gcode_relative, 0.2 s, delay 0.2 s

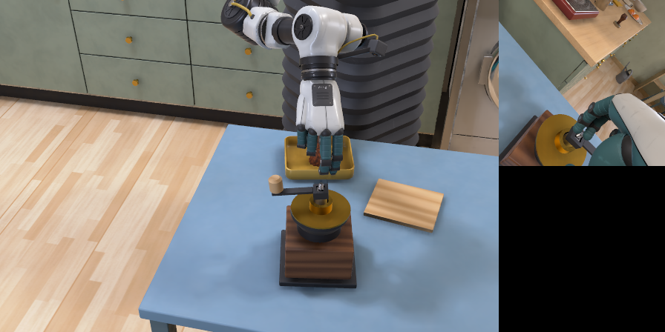R 483 -508 214, -1 -3 -100, 86 -51 1, 37, tips 15 21 124, 24 73 126, 6 73 125, -10 40 65, -22 39 59. Base. Camera 1186 -1091 902, -68 41 -61, 54 84 -3

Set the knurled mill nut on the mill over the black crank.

G91 G1 X-23.2 Y25.3 Z-35.8 A0.3 B-0.5 C10.3 S37.6
